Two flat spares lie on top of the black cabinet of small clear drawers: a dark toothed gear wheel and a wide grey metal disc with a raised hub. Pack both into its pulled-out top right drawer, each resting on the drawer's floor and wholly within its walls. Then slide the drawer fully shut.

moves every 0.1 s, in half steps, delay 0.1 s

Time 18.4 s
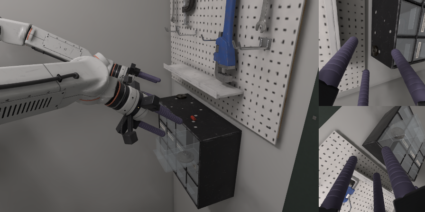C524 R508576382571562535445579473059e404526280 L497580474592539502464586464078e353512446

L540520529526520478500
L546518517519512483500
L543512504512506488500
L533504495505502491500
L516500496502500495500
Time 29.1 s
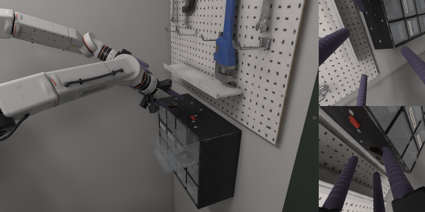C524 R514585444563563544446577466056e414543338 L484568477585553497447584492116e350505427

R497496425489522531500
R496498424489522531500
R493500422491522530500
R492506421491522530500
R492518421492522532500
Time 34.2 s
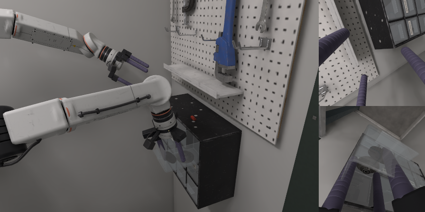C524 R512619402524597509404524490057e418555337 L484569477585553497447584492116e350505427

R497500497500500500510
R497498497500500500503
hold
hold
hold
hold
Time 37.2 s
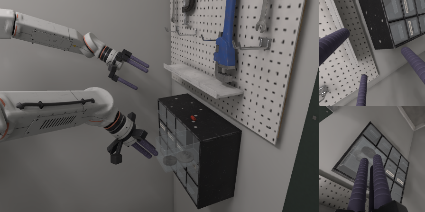C524 R494612397558579522426562473014e413533299 L484569477585553497447584492116e350505427

R545498520501500497500
R552498521
R557498522
R557498522501500497500
R554496520
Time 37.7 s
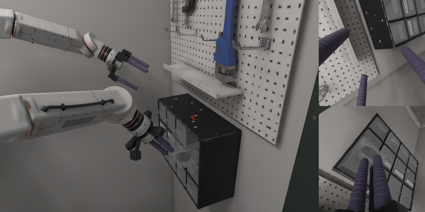C524 R508612402559578522427563473014e416539309 L484569477585553497447584492116e350505427

R547496519
R539496514
R528496510
R518496507501500497500
R510496504
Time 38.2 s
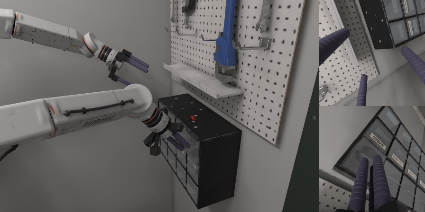C524 R521612407559577522428563473014e419546319 L484569477585553497447584492116e350505427

R506496504
R503498503
R503498501
hold
hold
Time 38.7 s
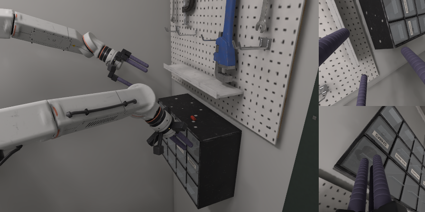C524 R523612408560577522428564473013e419548321 L484568477585553497447584492116e350505427

hold
R490494498
R477490492
R454484483
R434474473
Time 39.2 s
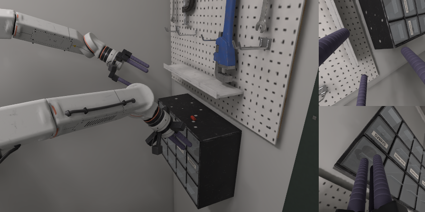C524 R521612407560577523428564473014e419546319 L484569478585553497447584492116e350505427

R425462467
R423452463500500500540 L495496498
R428448463499500503540
R436450466499500503540
R453462476499500503540
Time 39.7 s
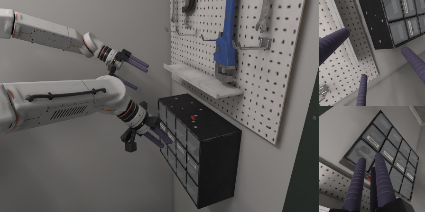C524 R503601399561576523429565473035e413532302 L484569477585553497447584492116e350505427

R472476486498500501540
R486488493498500501540
R495496498500502500521
R497498499
hold
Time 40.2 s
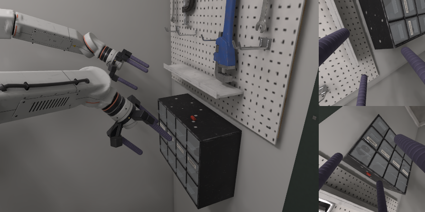C524 R496596395560576523428564473116e410527296 L484569477585553497447584492116e351505427

hold
hold
R498496501
R501496502
hold
hold
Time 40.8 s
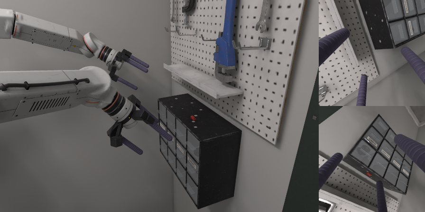C524 R497595395560576522428564473116e410527296 L484569477585553497447584492116e350505427

hold
hold
hold
hold
hold
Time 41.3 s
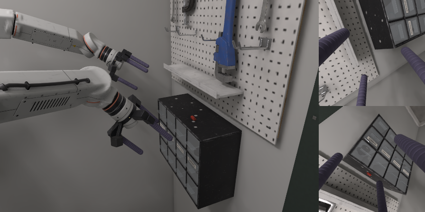C524 R497595395560576522428564473116e410527296 L484569477585553497447584492116e350505427

hold
hold
hold
hold
hold
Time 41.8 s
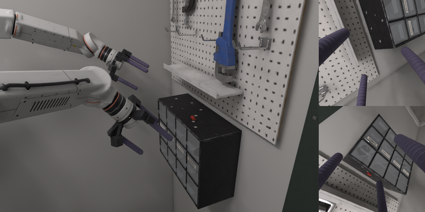C524 R497595395560576522428564473116e410527296 L484569477585553497447584492116e350505427

done
